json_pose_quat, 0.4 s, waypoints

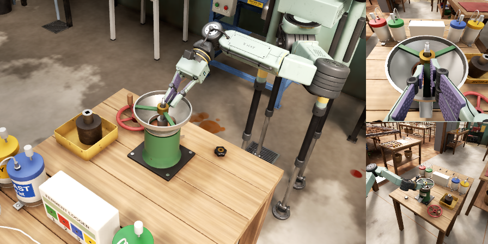R 749 -171 207, 86 0 -52, 0 -100 1, 12. Base. Camera 1479 342 902, -63 -41 -66, -58 81 6
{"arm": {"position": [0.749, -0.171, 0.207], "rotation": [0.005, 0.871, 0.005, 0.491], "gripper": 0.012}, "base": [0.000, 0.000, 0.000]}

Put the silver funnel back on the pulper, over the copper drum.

{"arm": {"position": [0.749, -0.171, 0.202], "rotation": [0.007, 0.893, 0.001, 0.450], "gripper": 0.000}}
